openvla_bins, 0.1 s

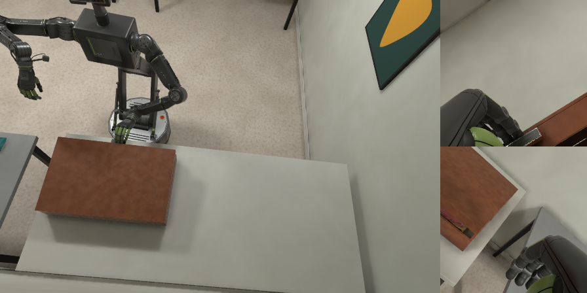R -929 -272 1383, -10 43 90, 0 90 -43, 28, tips 15 25 124, 21 68 126, 4 68 125, -12 69 121, -28 70 109. L -563 -32 1482, -25 96 -12, -4 11 99, 7, tips 16 -34 125, 20 -56 126, 4 -57 124, -13 -57 121, -28 -57 109. Base. Camera 1516, 10 -43 -90

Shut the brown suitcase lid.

128 128 128 128 128 128 74 128 128 128 128 128 128 128 128 128 128 128 128 128 128 128 128 128 128 128 128 128 0 128 128 128 128 128 128 128 128 128 128 128 128 128 128 128 128 128 128
